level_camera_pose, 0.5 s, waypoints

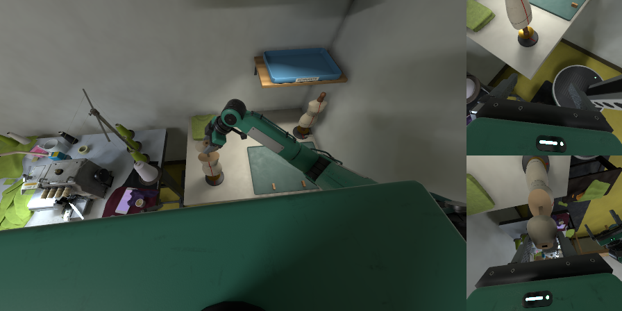R -118 555 368, -56 83 -5, 9 0 -100, 55. L -291 709 94, 49 74 46, 53 16 -83, 110. Base. Camera 915, -1 87 49, 100 1 0
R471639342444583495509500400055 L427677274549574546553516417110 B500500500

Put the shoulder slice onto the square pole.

R469639342444582495509500400045 B500499500
